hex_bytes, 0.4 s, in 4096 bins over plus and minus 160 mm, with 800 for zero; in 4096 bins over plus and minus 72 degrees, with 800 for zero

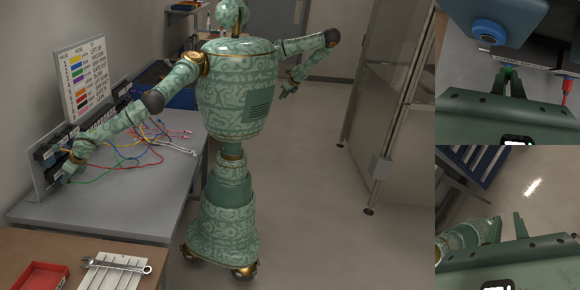R 437 674 1921, -30 87 39, 79 0 62, 26. L -567 768 1081, -51 86 6, 13 1 99, 14. Base. Camera 827, 2 47 88, 100 -5 0

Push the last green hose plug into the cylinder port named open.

800800800800800800C487F67FD7FD8028027FBC6B7FF7FD801
